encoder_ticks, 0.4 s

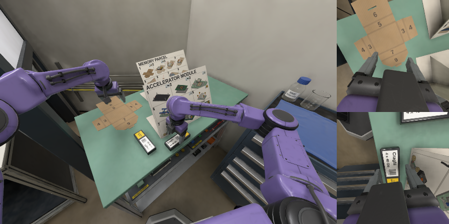R joints 87 45 92 111 -56 -111 -20, 458 -139 911, 0 0 -100, 85 52 0, 68. L joints 130 4 25 62 -10 -64 36, 687 141 1023, 33 -3 -94, -8 -100 1, 81. Torso joints 708. Camera 129 -20 1427, 69 -17 -70, -24 -97 0
3041,2565,3098,3314,1415,787,1824,68,3531,2090,2328,2751,1932,1317,2460,81,708

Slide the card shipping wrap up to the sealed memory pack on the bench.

3016,2414,3136,3250,1424,736,1565,68,3334,2078,2303,2603,1844,1520,2341,73,708
